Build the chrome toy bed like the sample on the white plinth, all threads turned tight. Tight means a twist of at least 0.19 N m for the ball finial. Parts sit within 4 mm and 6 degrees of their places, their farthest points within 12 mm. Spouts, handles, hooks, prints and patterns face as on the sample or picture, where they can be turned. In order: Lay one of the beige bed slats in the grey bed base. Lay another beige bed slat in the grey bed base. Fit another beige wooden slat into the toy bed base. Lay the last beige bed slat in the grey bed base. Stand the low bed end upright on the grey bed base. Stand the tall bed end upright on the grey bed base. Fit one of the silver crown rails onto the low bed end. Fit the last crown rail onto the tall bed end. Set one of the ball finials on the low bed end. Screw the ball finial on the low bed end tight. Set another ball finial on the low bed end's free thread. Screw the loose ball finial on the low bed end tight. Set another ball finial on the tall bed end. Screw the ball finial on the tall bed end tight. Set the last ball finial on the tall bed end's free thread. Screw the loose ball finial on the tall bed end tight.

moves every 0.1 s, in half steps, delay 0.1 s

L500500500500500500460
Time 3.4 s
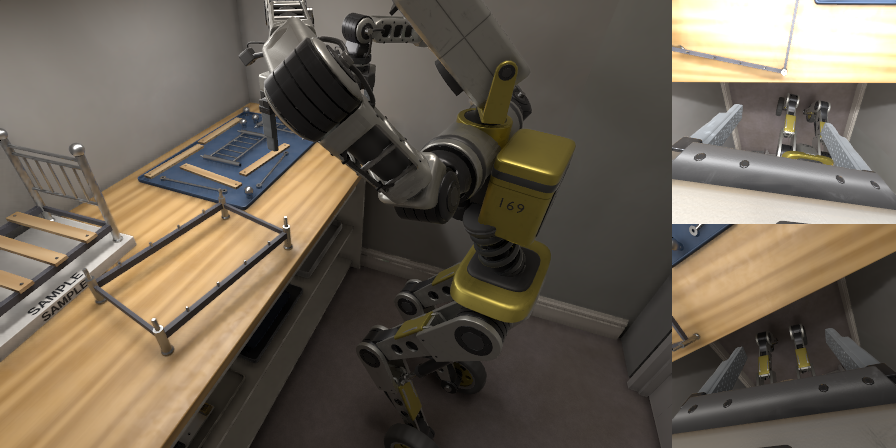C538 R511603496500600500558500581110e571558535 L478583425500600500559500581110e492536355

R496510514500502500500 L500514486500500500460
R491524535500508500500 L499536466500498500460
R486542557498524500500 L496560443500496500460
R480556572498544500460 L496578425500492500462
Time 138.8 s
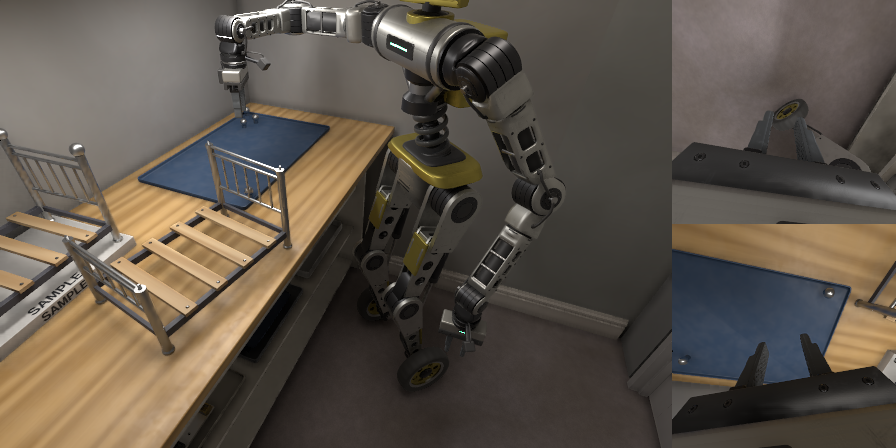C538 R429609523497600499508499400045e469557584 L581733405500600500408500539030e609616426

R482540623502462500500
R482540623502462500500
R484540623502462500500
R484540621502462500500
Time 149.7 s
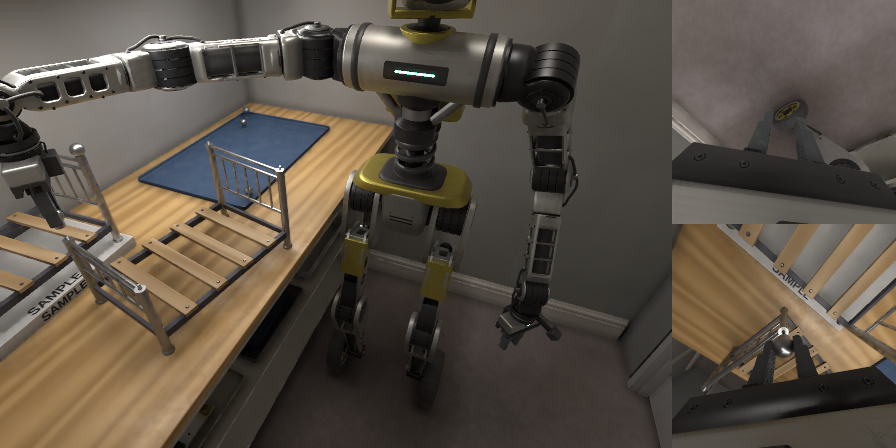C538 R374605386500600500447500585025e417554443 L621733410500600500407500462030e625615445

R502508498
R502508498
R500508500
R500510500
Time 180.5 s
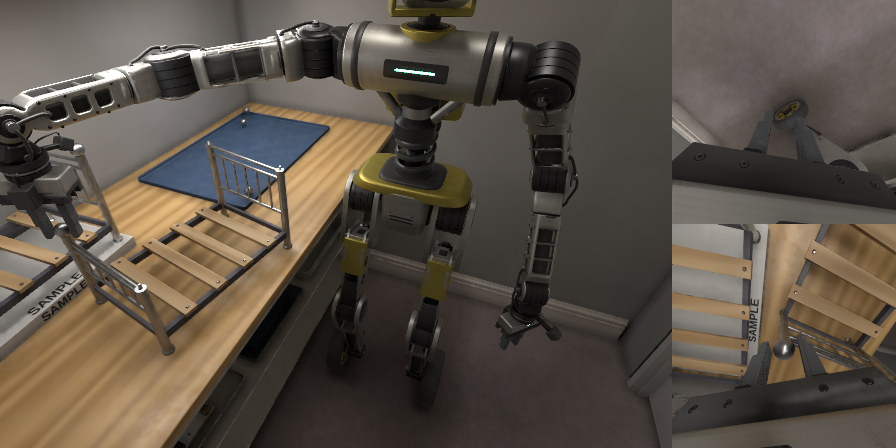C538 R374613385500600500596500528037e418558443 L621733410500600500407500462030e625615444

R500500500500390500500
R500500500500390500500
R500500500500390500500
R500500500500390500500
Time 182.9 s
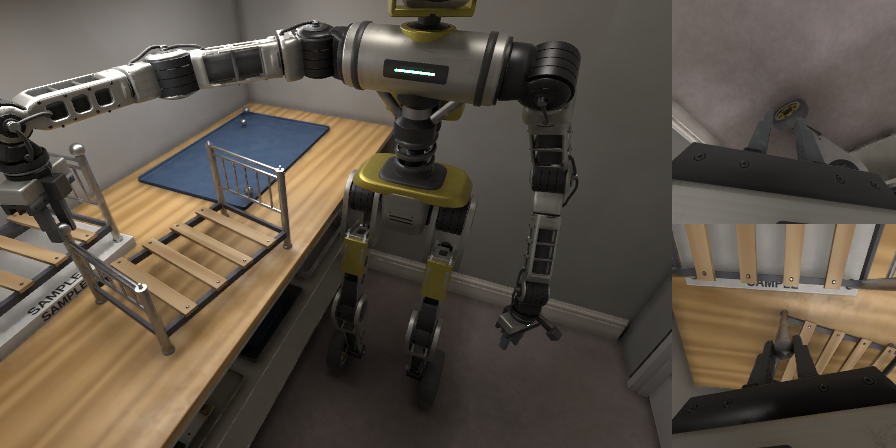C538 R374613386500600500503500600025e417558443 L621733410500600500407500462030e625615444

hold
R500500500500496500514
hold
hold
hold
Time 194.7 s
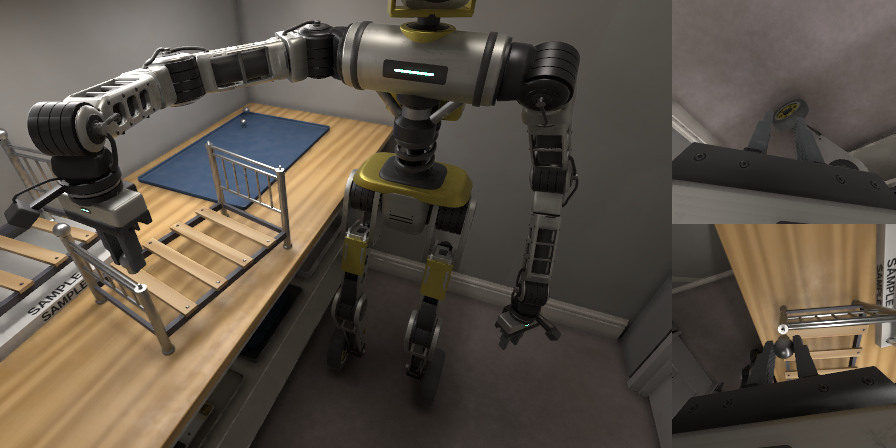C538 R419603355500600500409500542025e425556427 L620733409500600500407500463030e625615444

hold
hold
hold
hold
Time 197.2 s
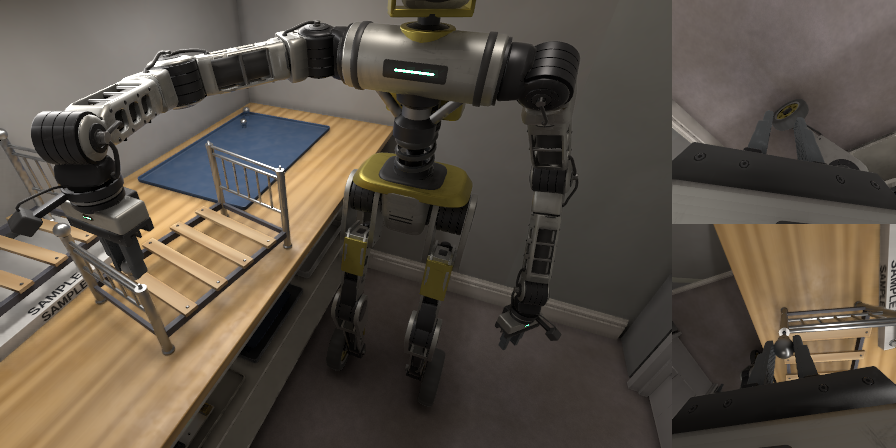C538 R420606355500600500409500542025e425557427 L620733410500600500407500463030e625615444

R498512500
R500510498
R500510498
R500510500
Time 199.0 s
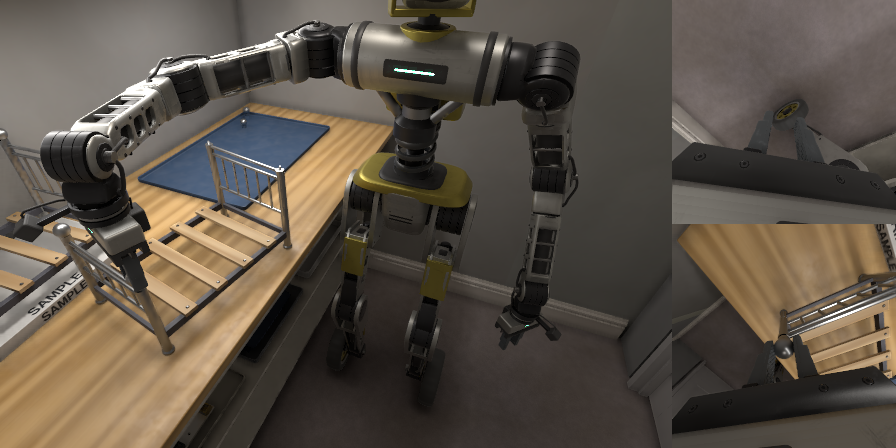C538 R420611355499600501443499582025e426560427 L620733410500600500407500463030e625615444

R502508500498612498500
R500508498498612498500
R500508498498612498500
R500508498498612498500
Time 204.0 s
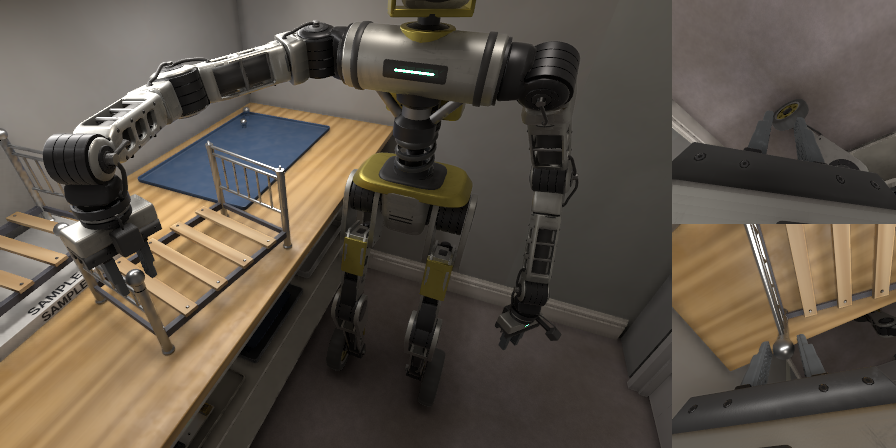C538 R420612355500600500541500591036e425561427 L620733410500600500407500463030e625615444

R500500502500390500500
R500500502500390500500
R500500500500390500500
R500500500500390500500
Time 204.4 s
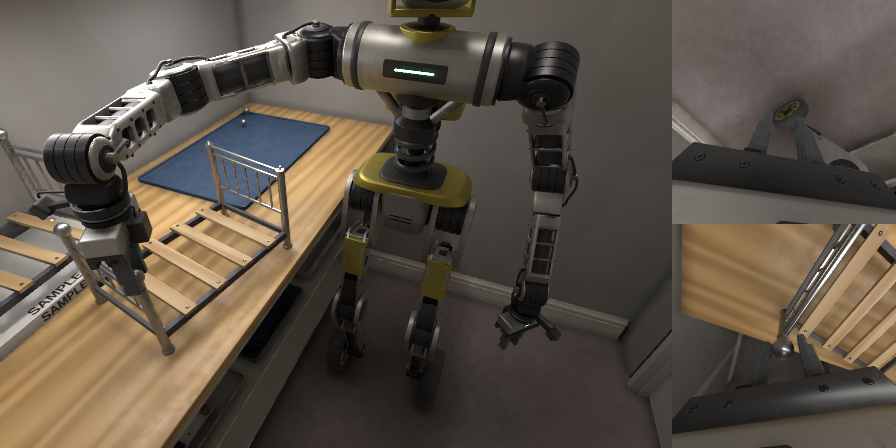C538 R420612356500600500460500592036e425560428 L620733410500600500407500463030e625615444

R500500500500390500500
R500498500500398500482
R500498500500434500500
R500500500500482500500
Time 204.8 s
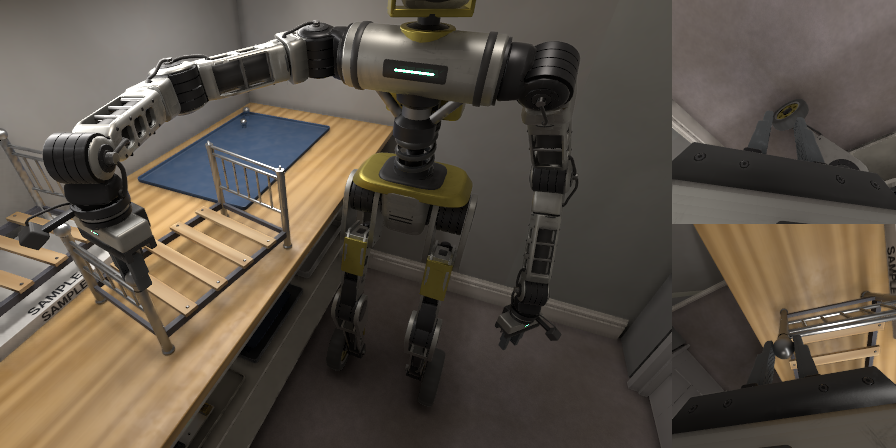C538 R420612356500600500411500545026e425560428 L620733410500600500407500463030e625615444

R500500500500540500500
R500502500500588500500
R500502500500608500490
R500502500500610500500
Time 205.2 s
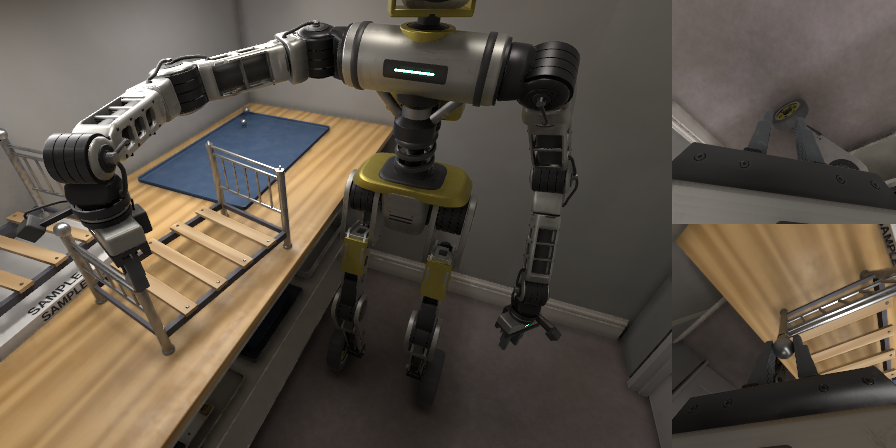C538 R420612356500600500445500584026e425560428 L620733410500600500407500463030e625615444

R500502500500610500500
R498502500500610500500
R498502500500610500500
R498502500500610500500
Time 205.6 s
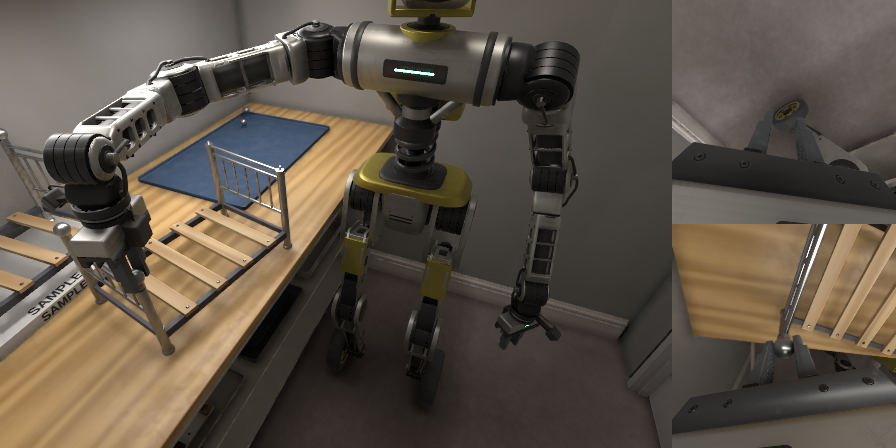C538 R420612355500600500525500597026e425561427 L620733410500600500407500463030e625615444

R500502502500610500500
R500502502500612500500
R500502502500612500500
R498502500500610500500
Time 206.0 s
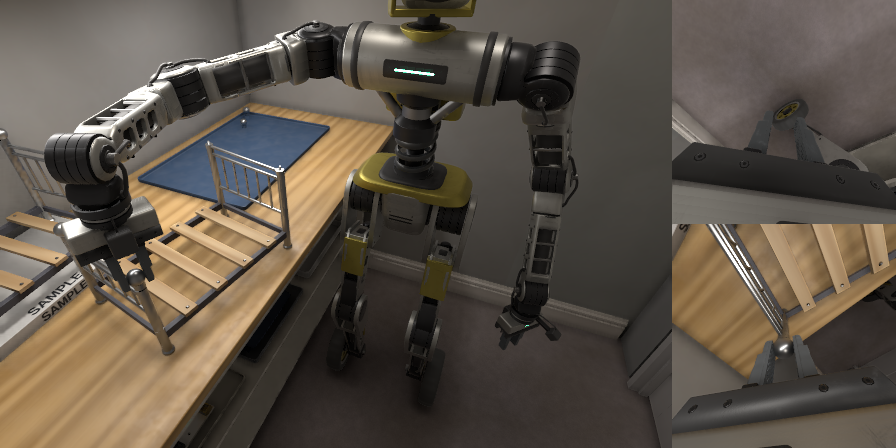C538 R420612355500600500589500546026e425562427 L620733410500600500407500463030e625615444

R498502500500610498500
R500502500500610500500
R500502502500610500500
R500502502500610500500
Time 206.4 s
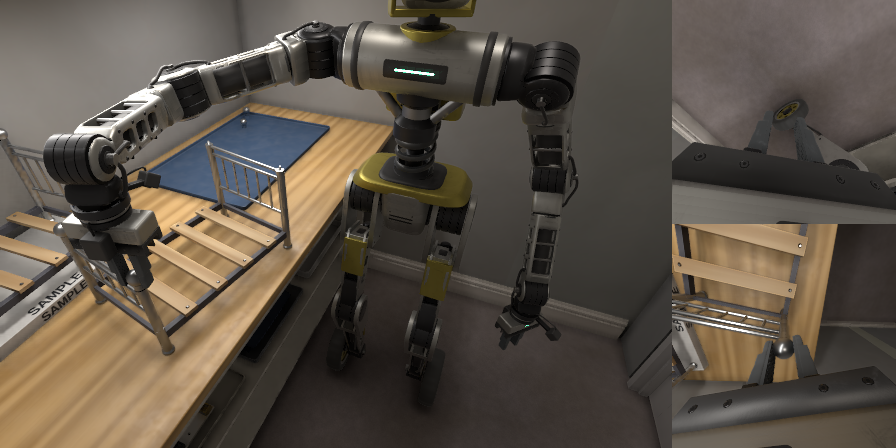C538 R420612355500600500594500466026e426563427 L620733410500600500407500463030e625615444

R500502500500612500500
R500502500500612500500
R500502500500610500500
R500502500500610500500
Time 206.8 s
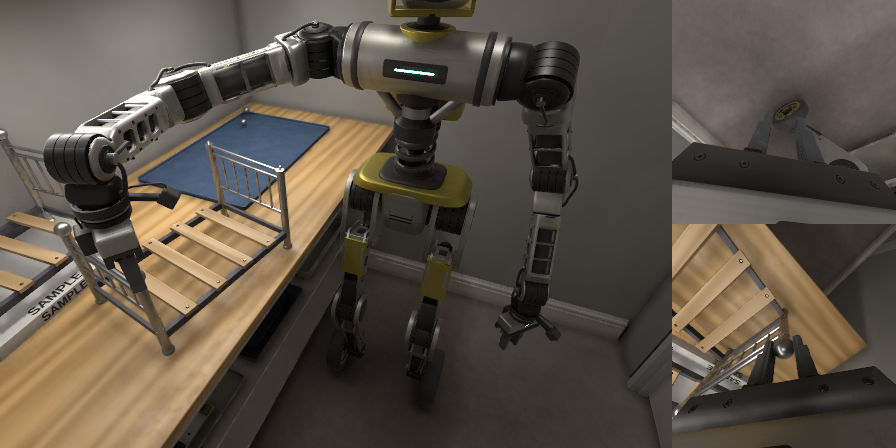C538 R420612356500600500538500407026e426564427 L620733410500600500407500463030e625615444

R502502500500610500500
R502502498500610500500
R500502498500610500500
R500502498500610500500
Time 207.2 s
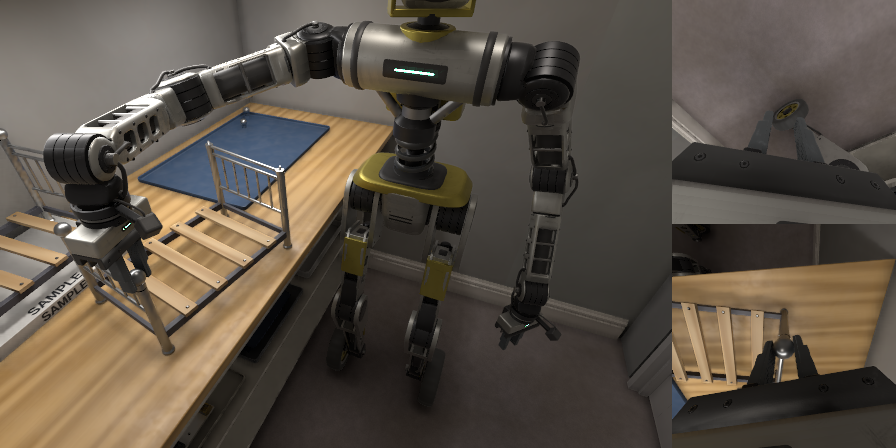C538 R420613356500600500457500410026e426565427 L620733410500600500407500463030e625615444

R500502498500610500500
R500502498500602500500
R500502498500564502500
R500502500500524502500
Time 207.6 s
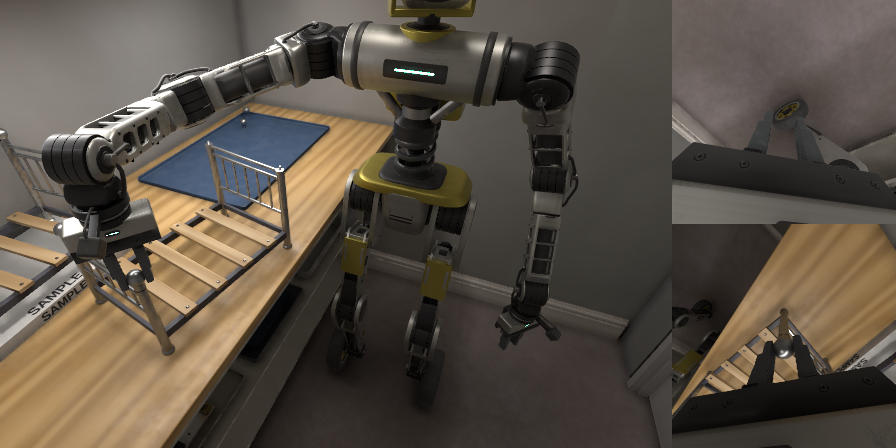C538 R420613356500600500409500458026e427566427 L620733410500600500407500463030e625615444

R500502500
hold
R500502498500492500511
R500502498500452500500
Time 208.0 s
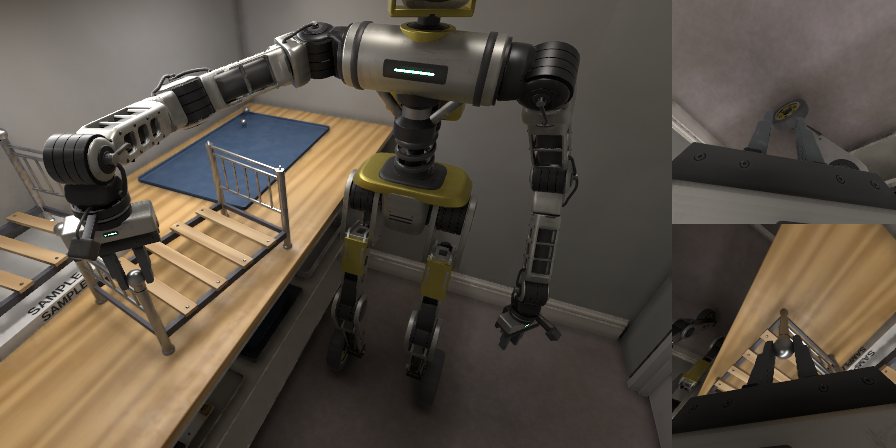C538 R420613356500600500409500458036e427567427 L620733410500600500407500463030e625615444

R500502498500410502500
R500498500500394502500
R500498500500390500500
R500500500500390500500
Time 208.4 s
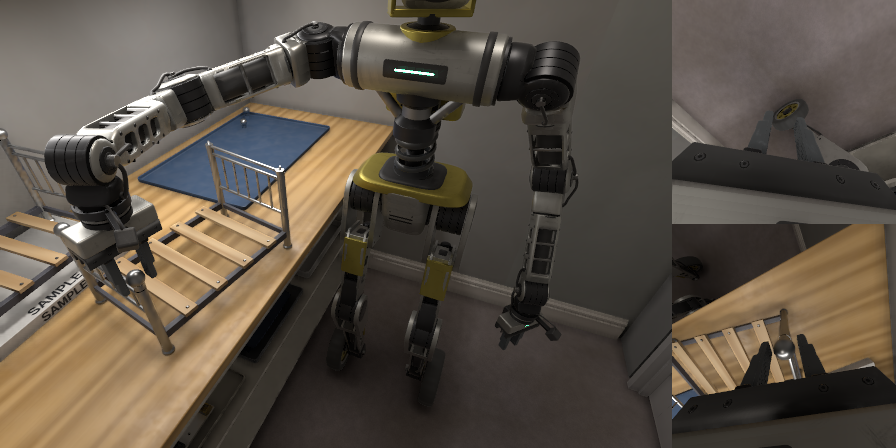C538 R420613356500600500461500408037e426565427 L620733410500600500407500463030e625615444

R500498500500390500500
R500498500500390500500
R500500498500390500500
R500500498500390500500
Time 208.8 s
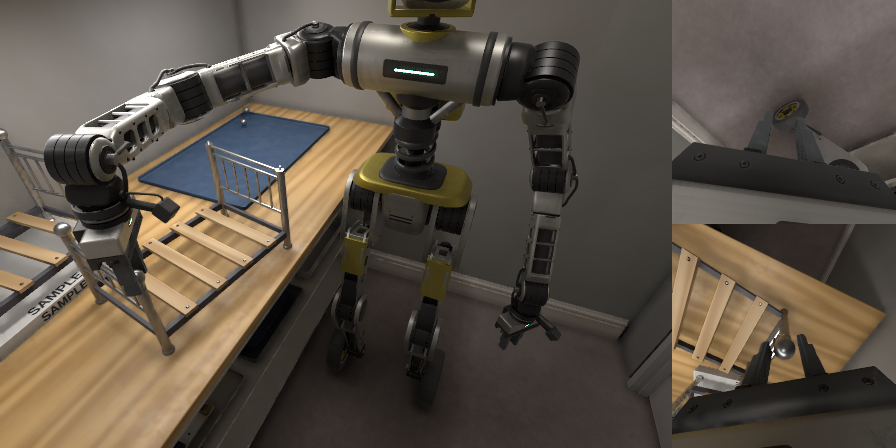C538 R420613355500600500542500409037e426564427 L620733410500600500407500463030e625615444

R500500500500390500500
R500500500500390500500
R500500500500390500500
R500500500500390500500
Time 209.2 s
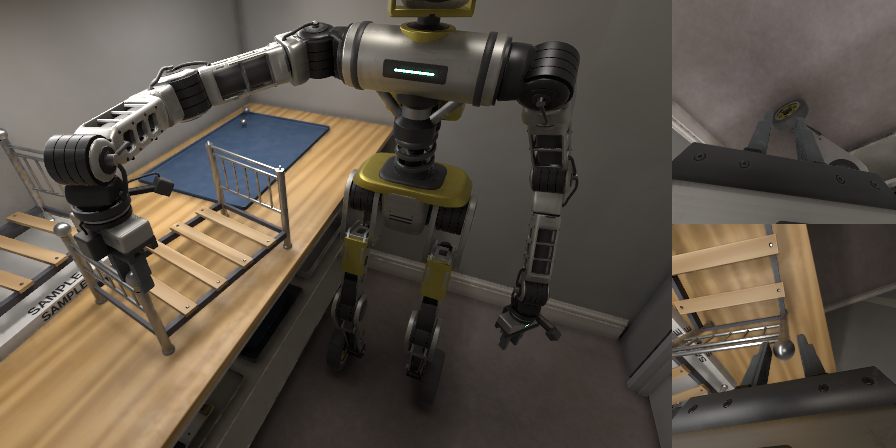C538 R420613355500600500595500470037e426563427 L620733410500600500407500463030e625615444

R500500500500390500500
R500500500500390500500
R500500500500390500500
R500500500500390500500
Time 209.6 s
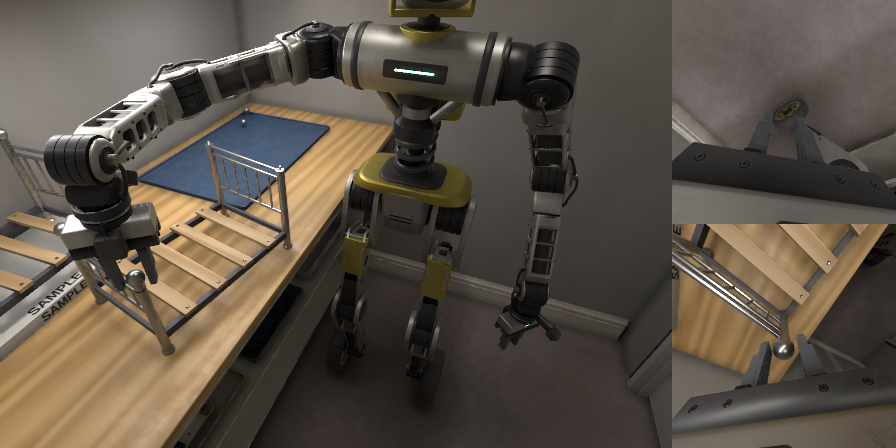C538 R420613355500600500586500550037e426562427 L620733410500600500407500463030e625615444

R500498500500390500500
R500498500500390500500
R500500500500390500500
R500502500500390500500
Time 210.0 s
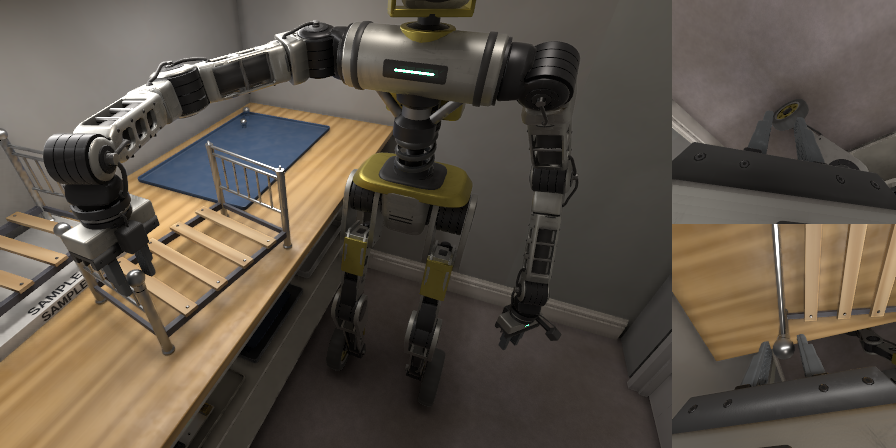C538 R420613355500600500521500598037e425561427 L620733410500600500407500463030e625615444

R500500500500390500500
R500500500500390500500
R500500500500390500500
R500500500500390500500
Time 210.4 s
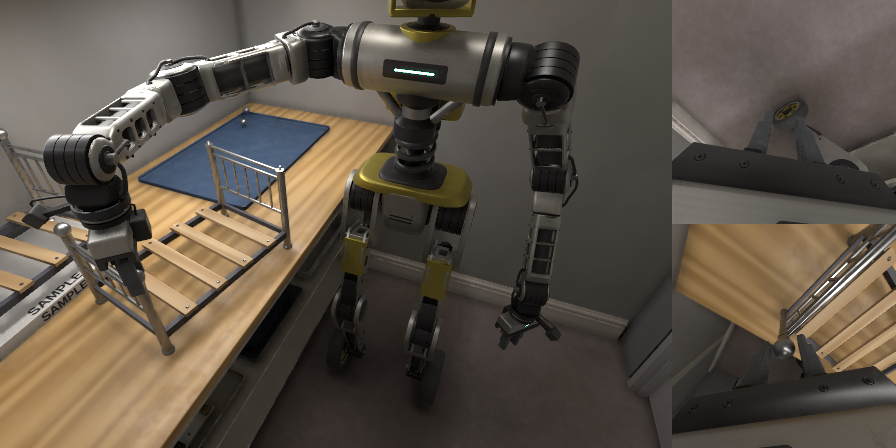C538 R420613355500600500442500581037e425560427 L620733410500600500407500463030e625615444

R500498500500398500482
R500500500500434500500
R498500500500482500500
R500502498500540500500
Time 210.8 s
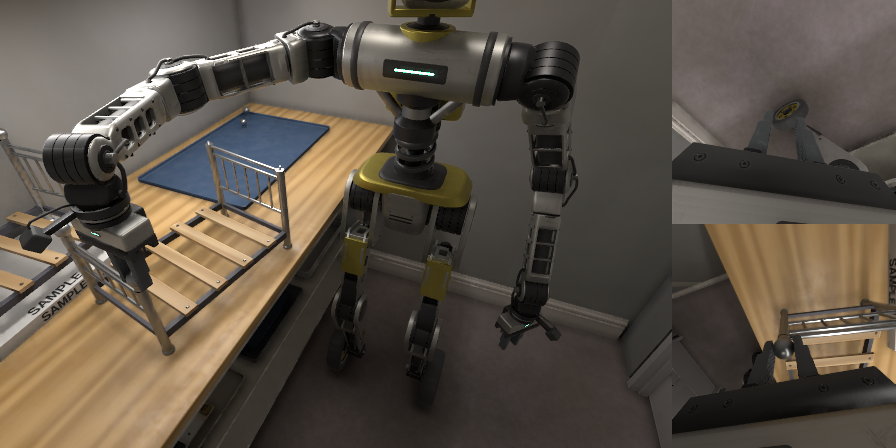C538 R420612355501600500411501545026e425560427 L620733410500600500407500463030e625615444

R500502498500586500500
R500504500500606500500
R500504500500610500490
R500504500500612500500
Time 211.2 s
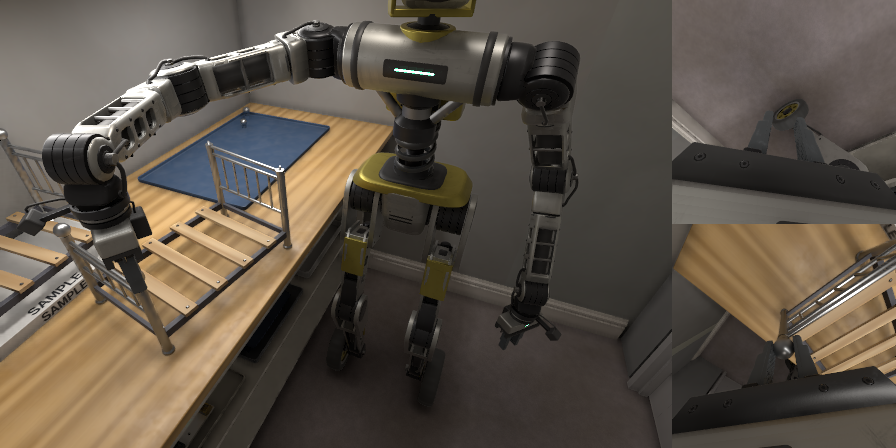C538 R420612355500600500463500593026e425560427 L620733410500600500407500463030e625615444

R500504500500612500500
R500504500500610500500
R500504500500610500500
R500504500500610500500
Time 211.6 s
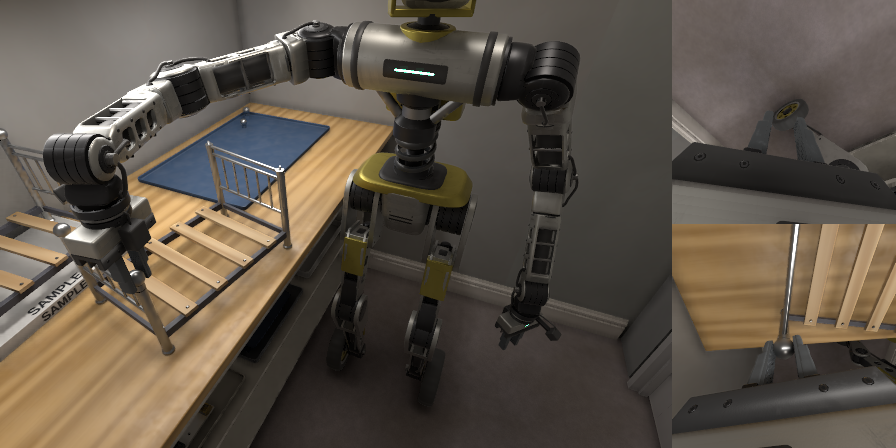C538 R420612355500600500544500590025e425561427 L620733410500600500407500463030e625615444

R500504500500610500500
R500504500500610500500
R500504500500610500500
R500504500500612500500
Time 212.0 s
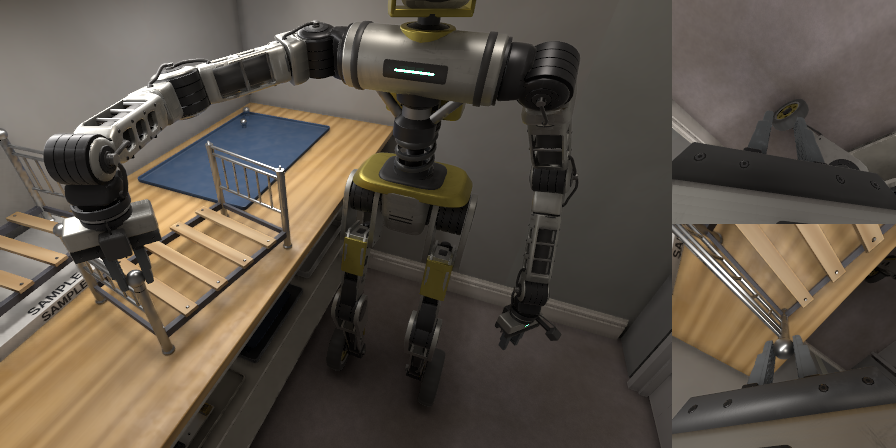C538 R420613355500600500596500528025e426562427 L620733410500600500407500463030e625615444

R500504500500612500500
R500504500500610500500
R500504500500610500500
R500504500498610500500
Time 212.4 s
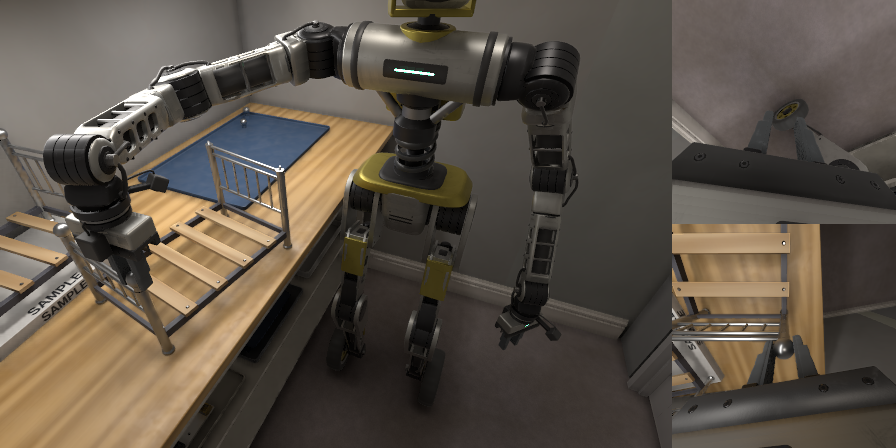C538 R420613355500600500585500447025e426563427 L620733410500600500407500463030e625615444

R502504500498610500500
R500504500500610500500
R500504500500610498500
R500504500500610500500
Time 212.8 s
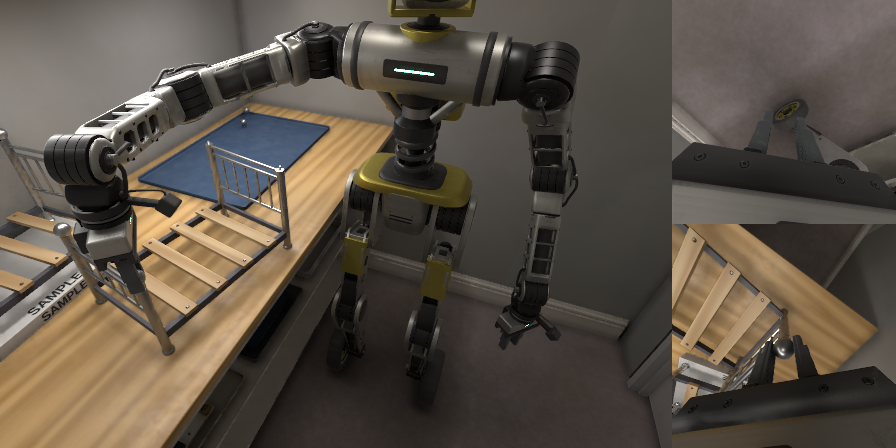C538 R420613355500600500518500402025e426564427 L620733410500600500407500463030e625615444

R500504500500610500500
R500504500500612500500
R500504500500612500500
R500504500500610500500
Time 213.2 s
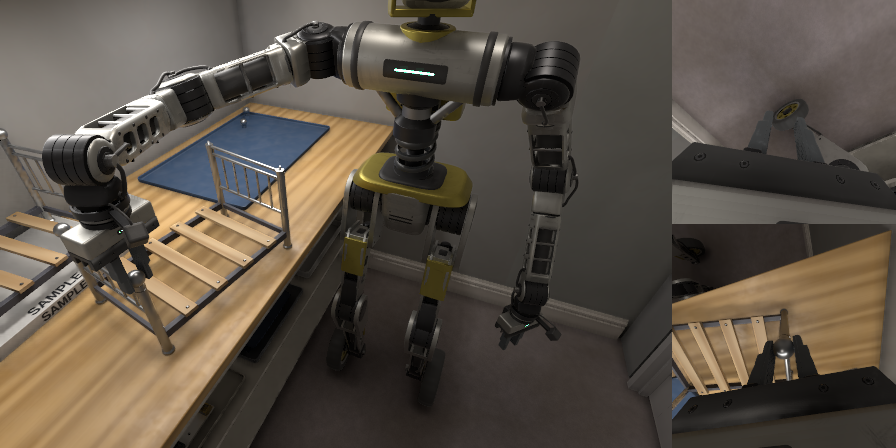C538 R420613355500600500439500421025e427566427 L620733410500600500407500463030e625615444

R500504500500602500500
R500504500500564502500
hold
R500504500500504500500
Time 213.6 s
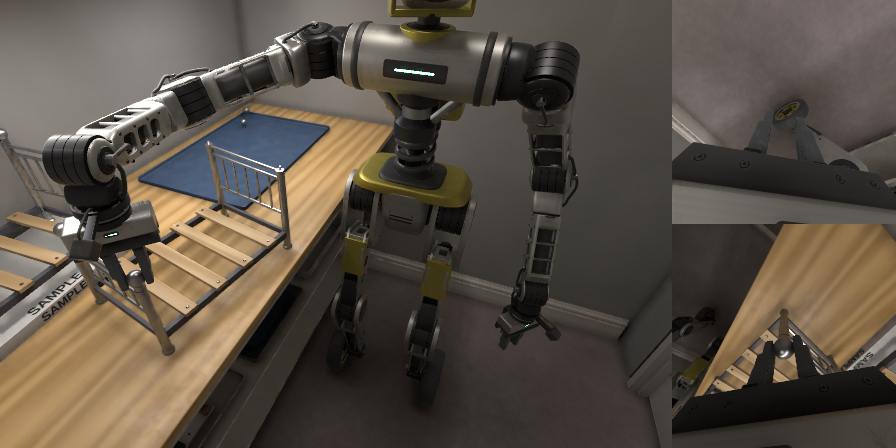C538 R420613355500600500409500459025e427566426 L620733410500600500407500463030e625615444

hold
hold
R500502498500452500511
R500502498500406502500
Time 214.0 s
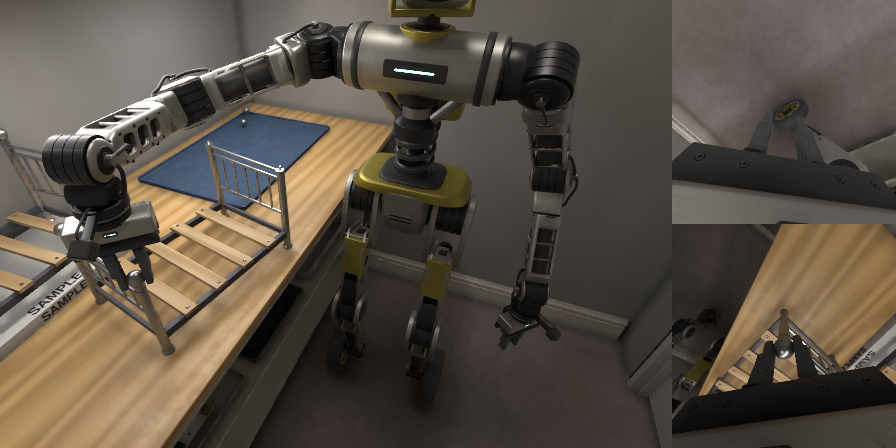C538 R420613355500600501415501448037e427566426 L620733410500600500407500463030e625615444

R500502500500390502500
R500500502500390500500
R500500500500390500500
R500500500500390500500
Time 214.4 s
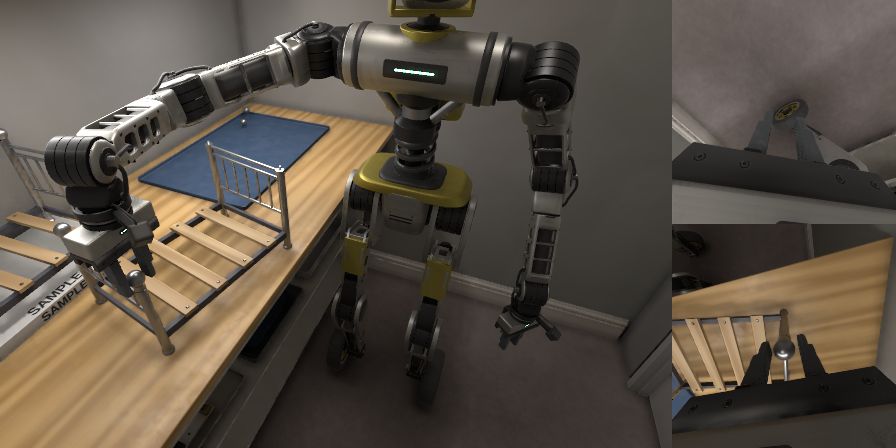C538 R420613355500600500481500402036e426565427 L620733410500600500407500463030e625615444

R500500500500390500500
R500498500500390500500
R500500500500390500500
R500500500500390500500
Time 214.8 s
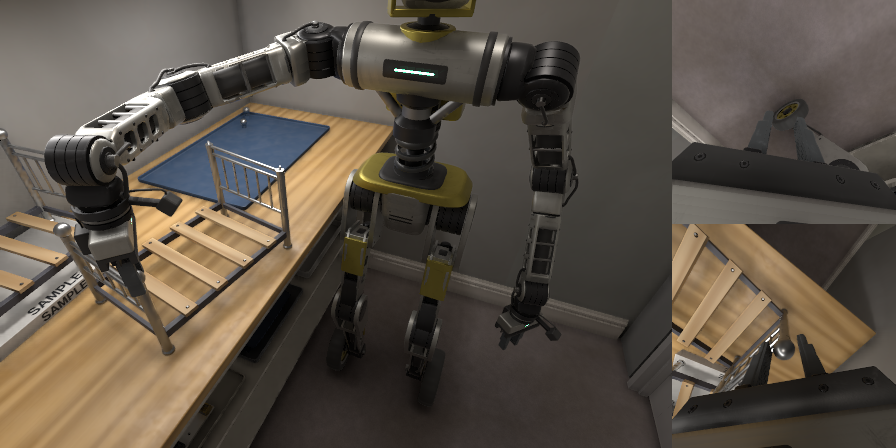C538 R420613355500600500560500420036e426564427 L620733410500600500407500463030e625615444

R500500500500390500500
R500500500500390500500
R500500500500390500500
R500498500500390500500
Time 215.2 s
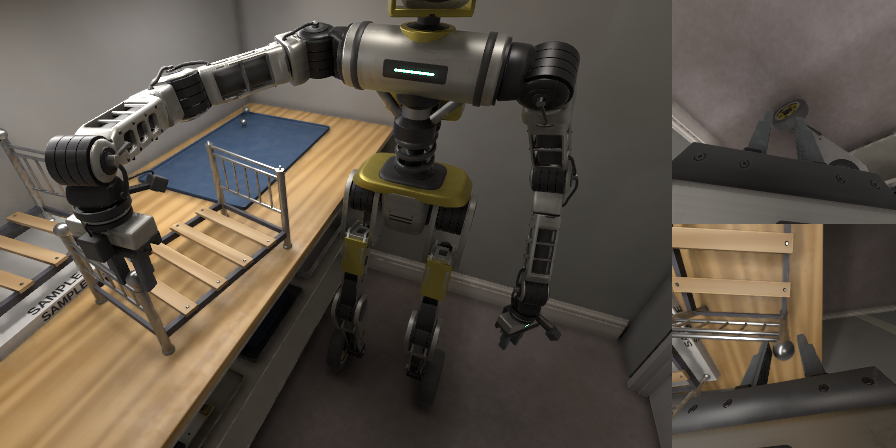C538 R420613355500600500600500490036e426563427 L620733410500600500407500463030e625615444

R500500500500390500500
R500500500500390500500
R498500500500390500500
R500500500500390500500
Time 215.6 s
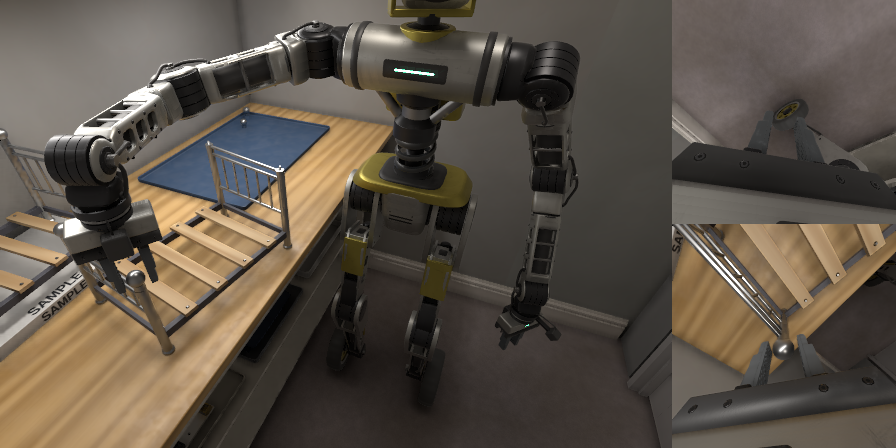C538 R420613355500600500574500567036e425562427 L620733410500600500407500463030e625615444

R500500500500390500500
R500500500500388500500
R500500500500390500500
R500500500500390500500
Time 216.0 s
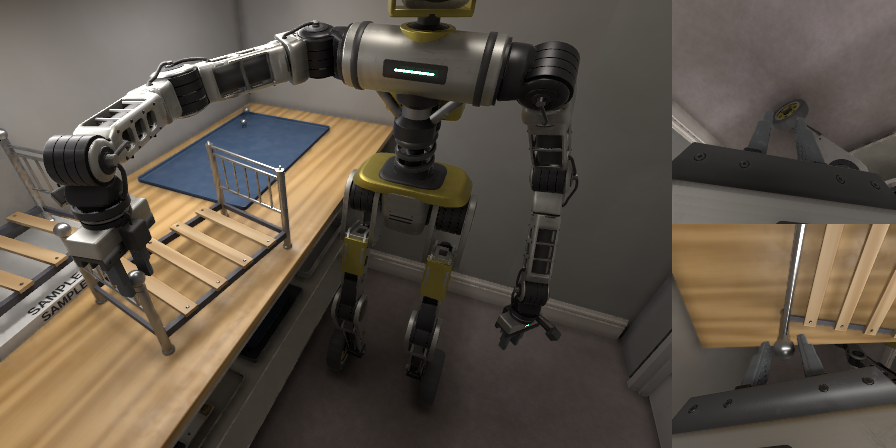C538 R420613355500600500500500600036e425561427 L620733410500600500407500463030e625615444

R500500500500390500500
R500500500500390500500
R500500500500390500500
R500498500500398500500
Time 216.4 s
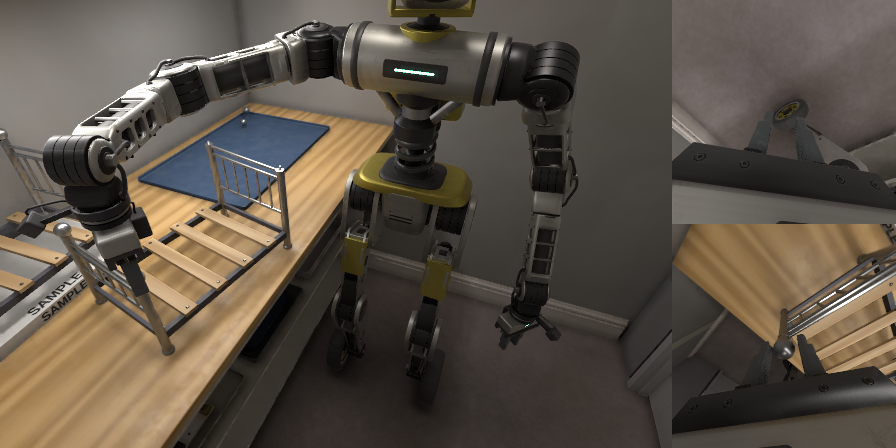C538 R420613355501600500426500567036e425560427 L620733410500600500407500463030e625615444

R500498500500436502500
R500500500500476502500
R500502500500496500500
R500500500500500500482
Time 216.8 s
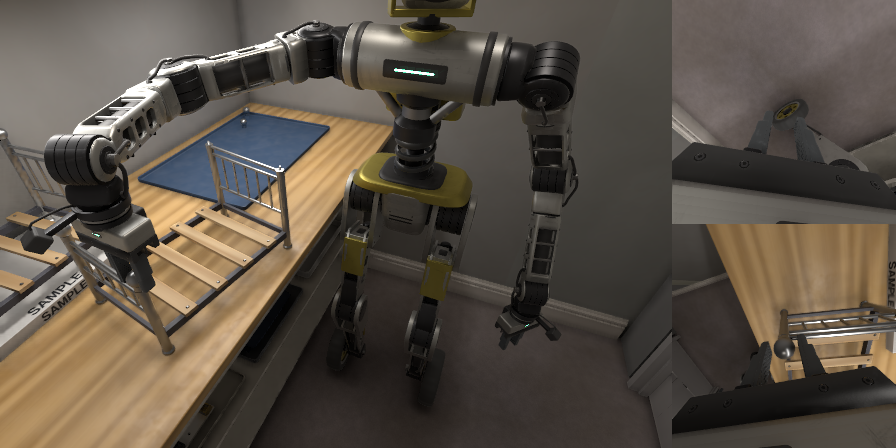C538 R420613355500600500410500543036e425560427 L620733410500600500407500463030e625615444

R500500500
hold
hold
R500500500500508500500
R500500500500548500490
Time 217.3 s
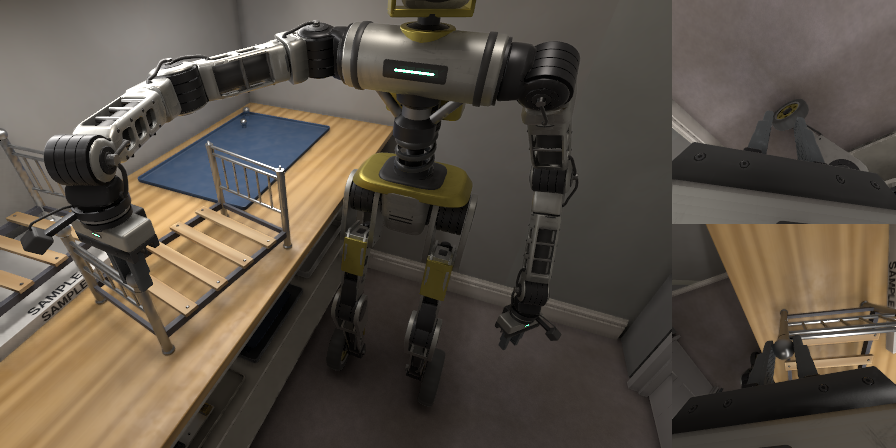C538 R420613355500600500410500544026e425560427 L620733410500600500407500463030e625615444

R500502500500588500500
R500502500500606500500
R500502500500610500500
R500502500500610500500
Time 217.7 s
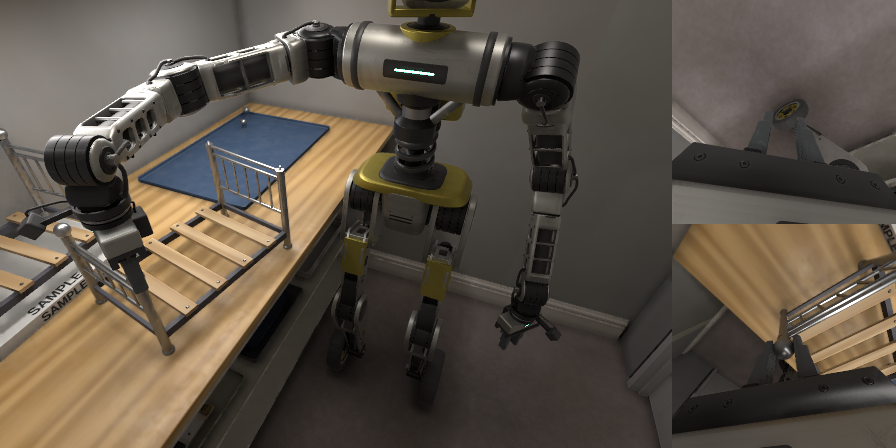C538 R420613355500600500455500589025e425561427 L620733410500600500407500463030e625615444

R500502500500610500500
R500502500500612500500
R500502500500612500500
R500502500500610500500
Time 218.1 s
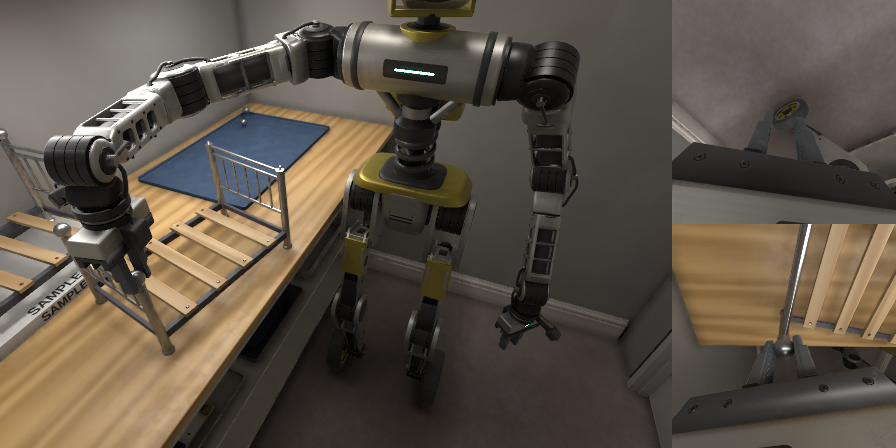C538 R420613355500600500536500593025e426561427 L620733410500600500407500463030e625615444

R500502500498610500500
R500502500498610500500
R500502500500610500500
R500502500500610500500
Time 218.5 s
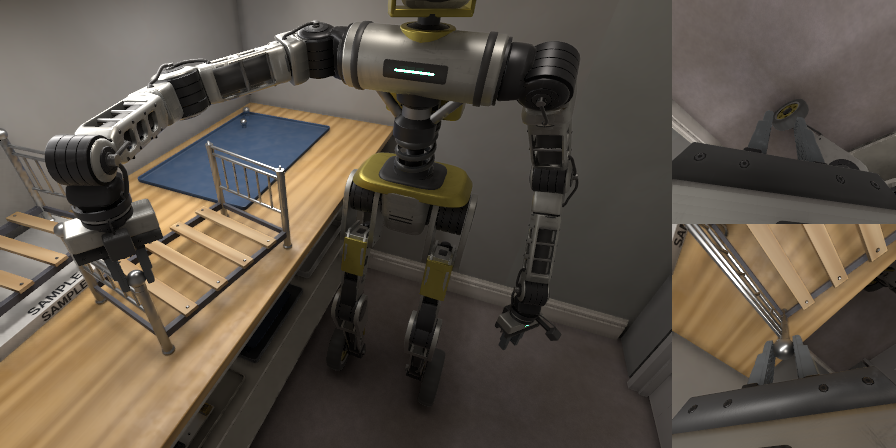C538 R420613355500600500593500536025e426562427 L620733410500600500407500463030e625615444

R500502500500610500500
R500502500500612500500
R500502500500612500500
R500502500500610500500
